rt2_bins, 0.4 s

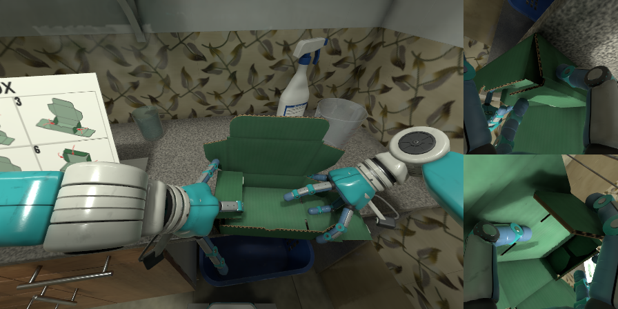R 346 -166 25, -10 70 -71, -4 71 70, 81, tips 0 -22 119, 66 0 122, 0 73 123, -72 0 121. L 320 19 65, 39 -47 -79, 10 88 -47, 47, tips 0 31 123, 96 0 109, 0 -30 124, -96 0 108. Base. Head 0 45. Camera 156 1 383, 71 0 -71, 0 -100 0

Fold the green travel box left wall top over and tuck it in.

0 128 128 128 128 128 128 43 128 128 128 128 128 128 128 128 128 128 128 128 127 124 120 171 125 159 163 128 127 128 128 128 128 128 128 128 128 128 128 128 128 128 128 128
